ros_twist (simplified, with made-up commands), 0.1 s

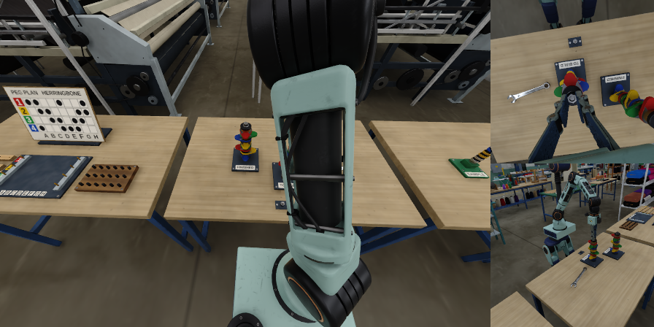R 487 -45 1100, -1 0 -100, -13 99 1, 18. Base. Camera -4 139 1542, 62 3 -78, 5 -100 0

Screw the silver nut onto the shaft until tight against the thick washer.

twist: {linear: {x: 0.000, y: 0.000, z: 0.000}, angular: {x: 0.00, y: 0.00, z: -0.41}}
gripper: {position: 0.028}
cmd_vel: {linear: {x: 0.000, y: 0.000}, angular: {z: 0.00}}
